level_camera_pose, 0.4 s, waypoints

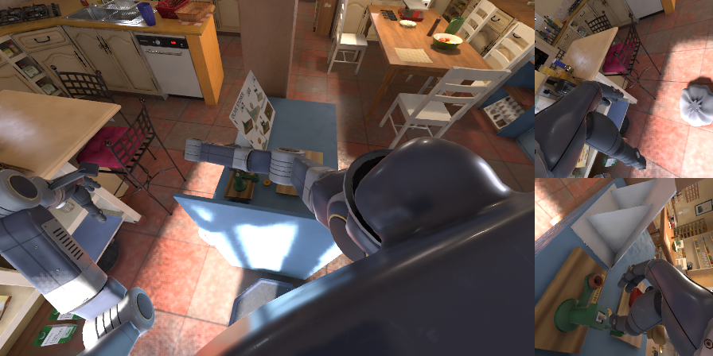R -130 645 515, 39 92 -7, 25 -3 97, 44, tips 15 17 124, 24 76 125, 6 77 126, -10 41 65, -21 39 60. L -451 455 233, 0 100 0, 58 0 -81, 96, tips 15 12 123, 21 -106 124, 4 -106 125, -13 -107 122, -28 -104 102. Base. Head -36 56. Camera 1664, 0 83 56, 100 0 0
R468661379539592493525497597044t500500500i500500500m500500500r500500500l500500500 L387614308500600500558500419096t500500500i500500500m500500500r500500500l500500500 B500500500 E500500

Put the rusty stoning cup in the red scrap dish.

R470666390505600499544499590044t499500500r500500501l501500500 L388614309500600500558500419096
